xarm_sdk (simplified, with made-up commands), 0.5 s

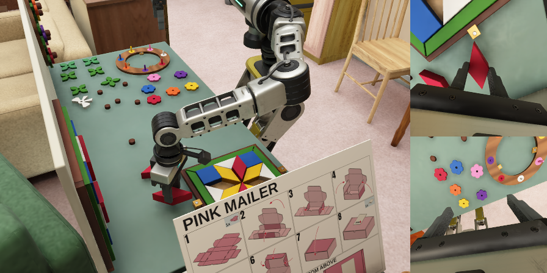R 360 -180 251, 0 0 -100, 0 -100 0, 110. L 449 497 67, 0 0 -100, 58 82 0, 38. Base. Camera 516 1053 731, -20 -73 -65, -96 26 0
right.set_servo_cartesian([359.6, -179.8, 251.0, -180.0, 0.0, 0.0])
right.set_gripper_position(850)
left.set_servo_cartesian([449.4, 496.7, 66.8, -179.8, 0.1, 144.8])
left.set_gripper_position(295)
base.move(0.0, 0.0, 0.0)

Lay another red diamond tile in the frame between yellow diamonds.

right.set_servo_cartesian([359.5, -179.8, 251.0, -180.0, 0.0, 0.0])
left.set_servo_cartesian([363.0, 483.5, 87.7, -180.1, 0.1, 145.6])
left.set_gripper_position(0)
